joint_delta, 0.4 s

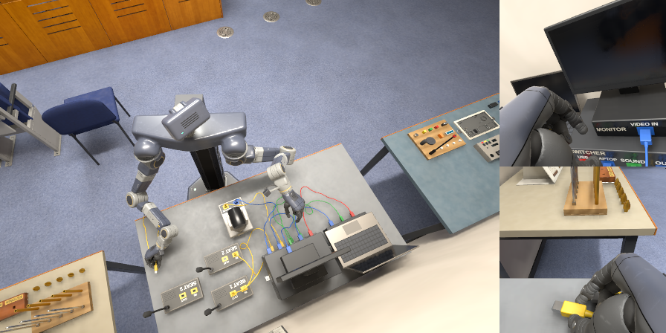R joints 40 42 -80 91 -9 -95 137, 573 -240 24, 61 5 -79, 7 -100 0, 3, tips 15 35 124, 16 61 126, 6 44 66, -10 40 59, -21 40 54. L joints 95 71 -48 121 51 -89 56, 412 471 315, 47 2 -88, -61 -72 -34, 16, tips 15 -25 124, 16 -69 125, 6 -43 74, -10 -40 66, -22 -39 59. Torso joints 551. Base. Camera 687 261 1477, -43 2 -90, 4 100 0

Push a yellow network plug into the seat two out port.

R457602584574617382381497t501509497i501490497m500500498r500501499l500501498 L500502501500501499500501t500499500i500500500m500500500r500500500l500500500 B500500500
